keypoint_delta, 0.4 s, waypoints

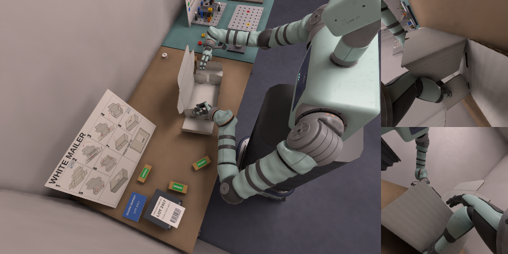R -18 823 750, -24 70 -67, -23 -71 -66, 81, tips 12 -20 98, 18 95 100, 4 97 101. L -81 842 501, -91 41 7, -10 -6 -99, 0, tips 13 -37 104, 14 -46 105, 5 -38 53. Base. Camera 896, -10 89 44, 99 12 0

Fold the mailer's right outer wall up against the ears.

R489473466507498497515498496t501501500i500501499m500501500 L500503501500502499500502499t506464475i508536474m500500500 B500500500
